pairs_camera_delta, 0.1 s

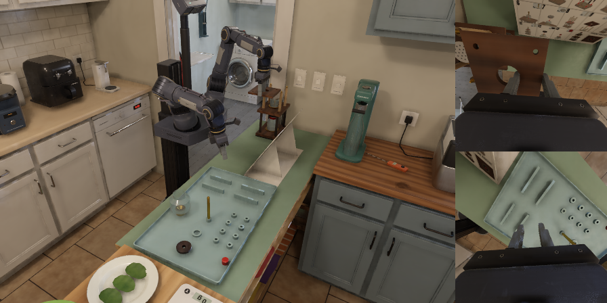R -18 13 1379, 18 82 55, 27 50 -82, 31. L 193 -334 1770, -2 86 51, -46 44 -77, 45. Base. Camera 1817, 2 -86 -51

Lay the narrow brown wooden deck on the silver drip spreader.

R: position x=+0 y=+0 z=+0 | L: position x=+33 y=-36 z=+32 rotation rx=+0.3 ry=+0.0 rz=-0.1 grip=-10 | base forward=+0 left=+0 turn_left=+0.0
